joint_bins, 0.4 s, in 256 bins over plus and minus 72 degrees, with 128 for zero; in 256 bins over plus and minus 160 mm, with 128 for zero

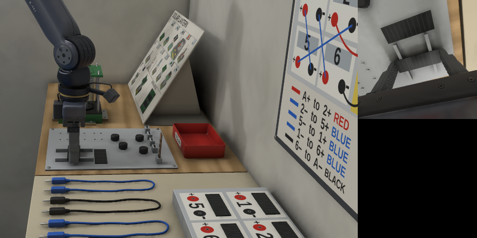R joints 37 52 90 0 38 -35, 425 -270 821, 0 0 -100, -2 -100 0, 83. Torso joints 520. Base. Camera 425 -1413 1283, 19 93 -31, 98 -18 7

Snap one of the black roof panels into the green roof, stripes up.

128 123 129 128 132 128 170 128 128 128 128
